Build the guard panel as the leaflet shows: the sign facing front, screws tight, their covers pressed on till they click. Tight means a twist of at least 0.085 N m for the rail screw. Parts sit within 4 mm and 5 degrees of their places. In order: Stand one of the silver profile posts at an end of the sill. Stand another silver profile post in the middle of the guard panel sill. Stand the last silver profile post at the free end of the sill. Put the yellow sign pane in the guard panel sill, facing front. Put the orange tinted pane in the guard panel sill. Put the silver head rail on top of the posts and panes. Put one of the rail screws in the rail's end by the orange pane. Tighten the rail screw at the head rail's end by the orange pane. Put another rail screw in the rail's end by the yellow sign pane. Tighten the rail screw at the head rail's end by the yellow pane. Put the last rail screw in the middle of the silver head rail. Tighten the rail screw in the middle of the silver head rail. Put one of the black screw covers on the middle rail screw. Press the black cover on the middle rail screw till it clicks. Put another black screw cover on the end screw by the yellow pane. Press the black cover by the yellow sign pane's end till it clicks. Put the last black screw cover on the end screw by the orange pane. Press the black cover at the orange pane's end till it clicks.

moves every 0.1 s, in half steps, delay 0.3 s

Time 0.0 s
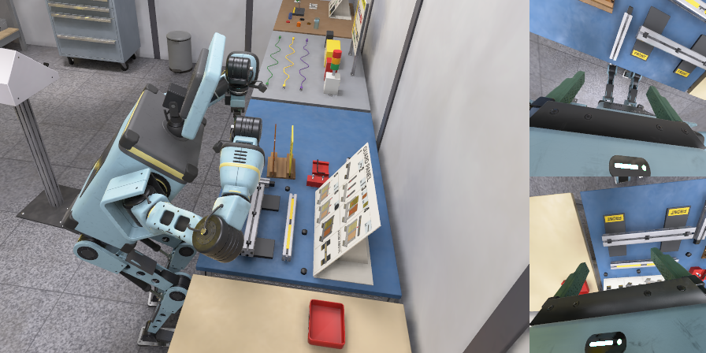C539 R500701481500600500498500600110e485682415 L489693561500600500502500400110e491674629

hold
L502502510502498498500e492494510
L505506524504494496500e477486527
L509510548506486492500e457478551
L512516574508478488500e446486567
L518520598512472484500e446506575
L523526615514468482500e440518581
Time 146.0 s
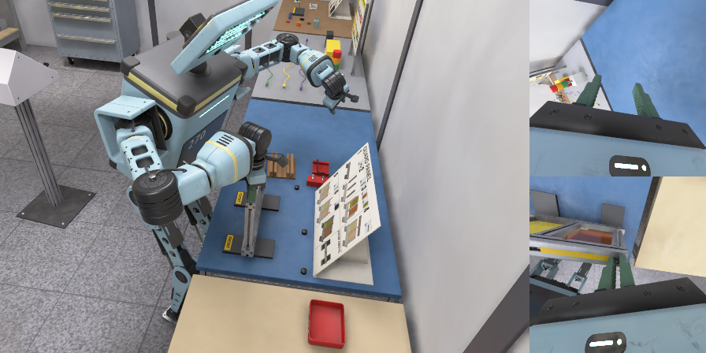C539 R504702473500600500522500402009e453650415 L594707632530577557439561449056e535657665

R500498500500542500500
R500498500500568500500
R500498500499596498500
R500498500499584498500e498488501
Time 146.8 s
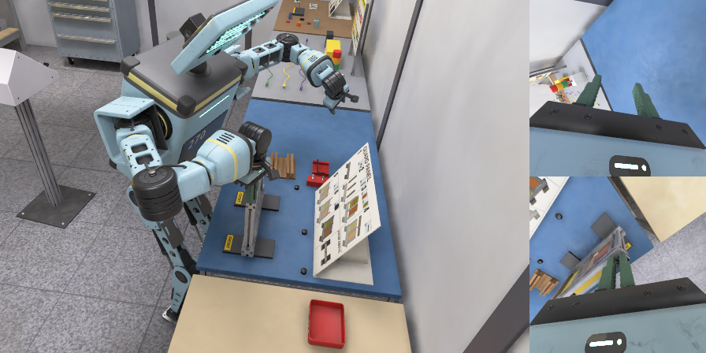C539 R504702473500600499439500421009e453648416 L594707632530577557439561449056e535657665

R499498498500538500500
R499498498499538498500
R500498500499538498500
R500498500500538500500
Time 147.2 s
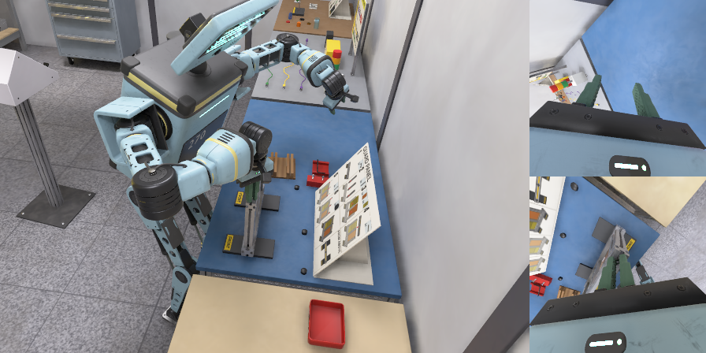C539 R504702473500600500418500443009e453647416 L594707632530577557439561449056e535657665

R500498500500538500500e498490501
R500498500500538500500
R500498500500540500500
R500498500500540500500
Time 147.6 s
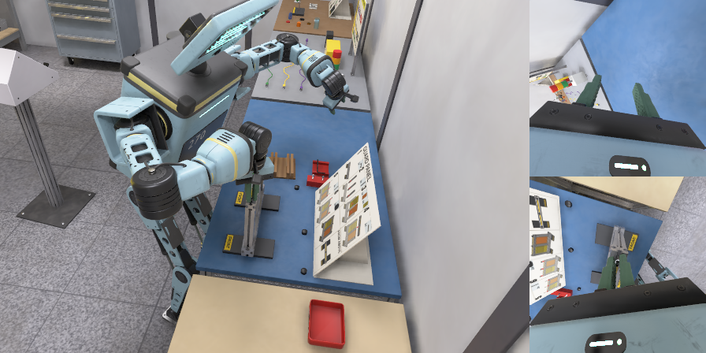C539 R504702473500600499405500468009e453647416 L594707632530577557439561449056e535657665

R500500500500490500500
hold
hold
hold
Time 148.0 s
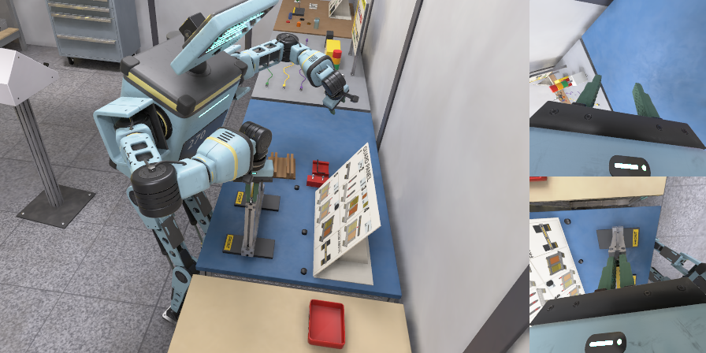C539 R504702473500600499400500493008e453645416 L594707632530577557439561449056e535657665

hold
R500500500500500500514
R500500500500490500510
R500500500500454500500
R500500500501418502500e499504498
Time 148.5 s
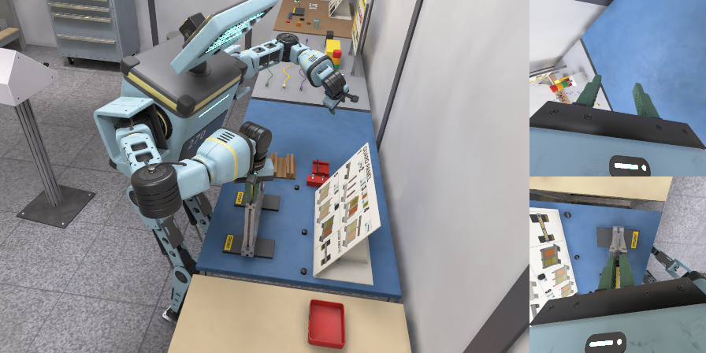C539 R504702473500600499402500482008e453646416 L594707632530577557439561449056e535657665

R500500500501400502500
R500498500501396502500
R500500500500394500500
R500500500500402500500e499506498
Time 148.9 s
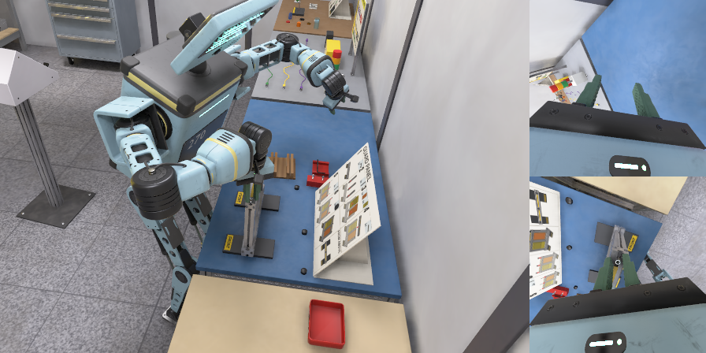C539 R504702473500600500412500452018e453647416 L594707632530577557439561449056e535657665

R500500500500438500500
hold
hold
hold
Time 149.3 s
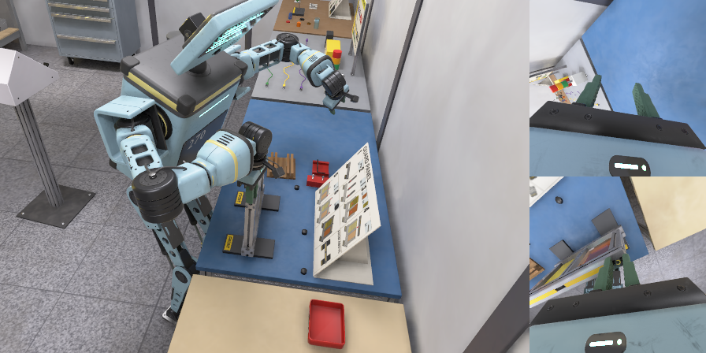C539 R504701473500600500470500405018e453649416 L594707632530577557439561449056e535657665

R500500500500500500482
hold
hold
hold
